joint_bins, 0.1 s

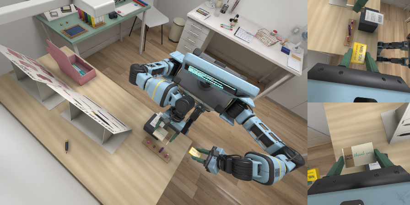R joints 144 15 -78 99 -96 100 82, 532 -16 193, 43 0 -90, 1 -100 1, 88. L joints 153 57 -99 105 -46 70 -46, 501 176 180, -1 -64 -77, -100 2 0, 39. Torso joints 242. Base. Camera 835 0 878, -51 -21 -84, -60 78 17

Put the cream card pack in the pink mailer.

128 128 128 128 128 128 128 182 128 128 128 128 128 128 128 68 128 127 116 128
